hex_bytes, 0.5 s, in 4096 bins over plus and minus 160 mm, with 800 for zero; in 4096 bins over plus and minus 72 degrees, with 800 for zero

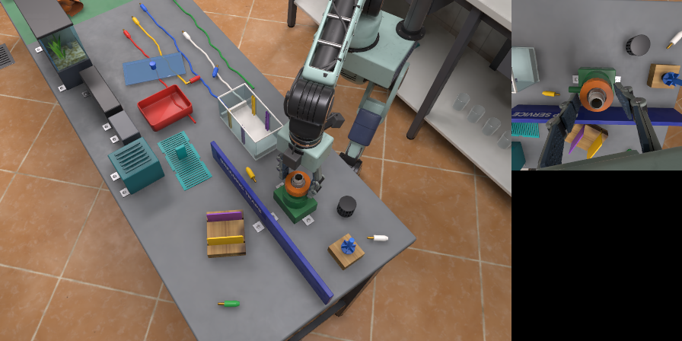R 90 840 462, 0 100 0, 78 0 -62, 67. Base. Camera 963, -1 86 50, 100 1 0

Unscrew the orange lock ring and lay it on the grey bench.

8017F57FF8007F8E1E837800800800
